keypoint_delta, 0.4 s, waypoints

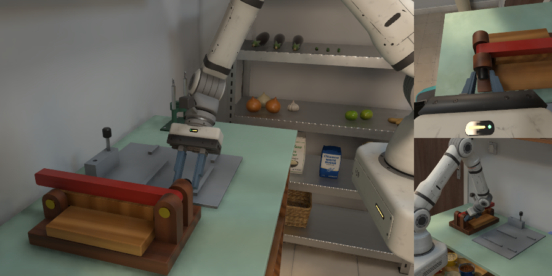R -40 381 712, -19 76 -62, -96 0 29, 30. Base. Camera 489, 0 37 93, 100 -1 0

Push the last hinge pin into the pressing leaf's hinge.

R507456536500504505500504505 B500500500
